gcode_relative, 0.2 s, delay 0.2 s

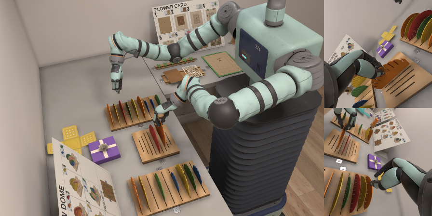R 584 -220 172, 0 0 -100, 53 85 0, 5, tips 12 26 104, 13 52 105, 5 37 62. L 469 -10 119, 15 1 -99, -99 0 -15, 0, tips 13 -34 105, 18 -44 105, 4 -45 106. Base. Camera 721 828 972, -22 -72 -66, -94 33 -4

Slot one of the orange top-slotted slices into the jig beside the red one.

T1 G91 G1 X0.0 Y0.0 Z0.0 A0.0 B0.0 C0.0 S5.6
T2 G91 G1 X1.9 Y-1.5 Z-7.8 A1.4 B-1.6 C0.0 S0.0
